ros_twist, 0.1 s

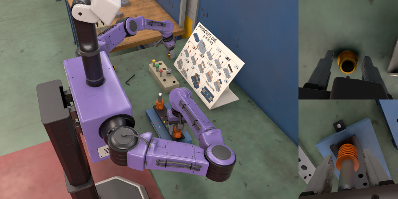R 360 -68 99, 1 0 -100, -97 23 -1, 52. L 619 559 24, 20 0 -98, 2 -100 1, 52. Base. Camera -37 -735 1077, 26 65 -71, 93 -37 -1

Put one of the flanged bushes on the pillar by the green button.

right_twist: {linear: {x: 0.000, y: 0.000, z: 0.000}, angular: {x: 0.00, y: 0.00, z: 0.00}}
right_gripper: {position: 0.052}
left_twist: {linear: {x: 0.001, y: 0.000, z: 0.000}, angular: {x: 0.03, y: 0.08, z: 0.00}}
left_gripper: {position: 0.012}
cmd_vel: {linear: {x: 0.000, y: 0.000}, angular: {z: 0.00}}
